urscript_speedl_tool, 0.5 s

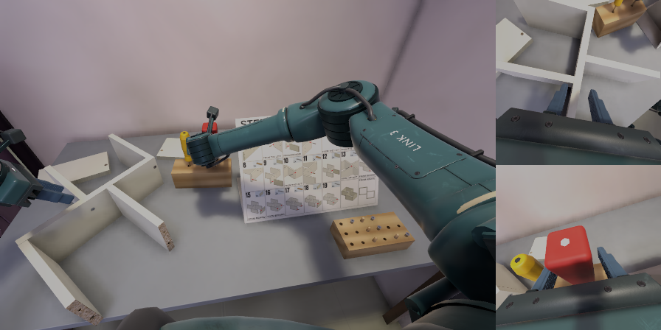R -110 427 579, -6 53 85, 100 0 7, 70. L -435 411 355, 30 86 42, 82 0 -58, 40. Base. Head -22 42. Camera 583, 0 67 74, 100 0 0

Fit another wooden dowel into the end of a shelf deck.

speedl(in_tool([-0.054, -0.002, -0.104, 0.00, 0.00, 0.00]), a=5) # right
rq_move(93) # right
speedl(in_tool([0.000, 0.000, 0.000, 0.00, 0.00, 0.00]), a=5) # left
rq_move(163) # left
set_base([0.000, 0.000, 0.000])
set_head([0.00, 0.00])
